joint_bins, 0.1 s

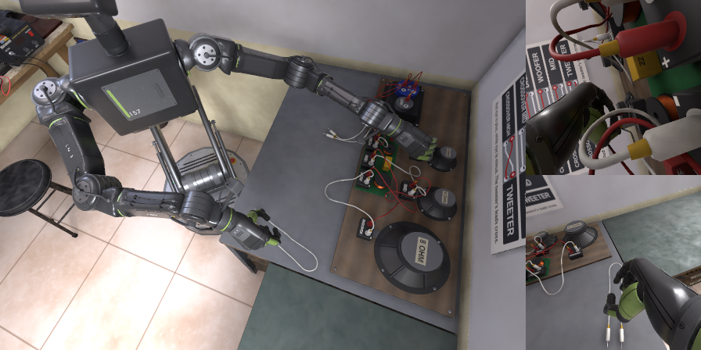R joints 77 -5 -70 58 66 -54 64, 567 220 122, -25 60 -76, 97 20 -15, 11, tips 18 28 107, 18 65 107, 7 44 74, -10 40 66, -22 39 59. L joints 24 63 -9 62 18 -32 -25, 514 774 71, 11 87 -47, -99 11 -4, 0, tips 17 -35 107, 19 -55 108, 7 -44 64, -10 -43 57, -21 -41 52. Torso joints 301. Base. Camera 775 176 807, -46 9 -88, 36 93 -9

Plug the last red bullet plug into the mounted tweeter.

128 128 128 128 128 128 128 30 128 128 128 128 128 128 128 128 128 128 128 128 128 128 128 128 127 128 127 127 129 128 2 128 128 128 128 128 128 128 128 128 128 128 128 128 128 128 128 128 128 128
